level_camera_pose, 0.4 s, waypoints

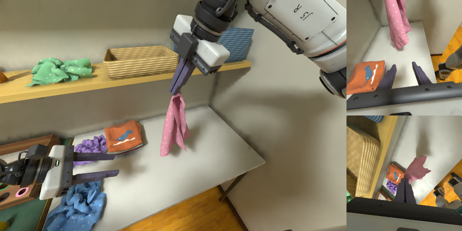R 4 170 329, -35 89 29, 58 45 -68, 2. L -219 405 205, 64 65 41, 49 6 -87, 56. Base. Head -12 40. Camera 1376, 0 64 77, 100 0 0
R501543332465589529558545432002 L445601301564565541549506413056 B500500500 E500500

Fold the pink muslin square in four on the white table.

R502543337477592532544539419001 L454601304563564544557500418044
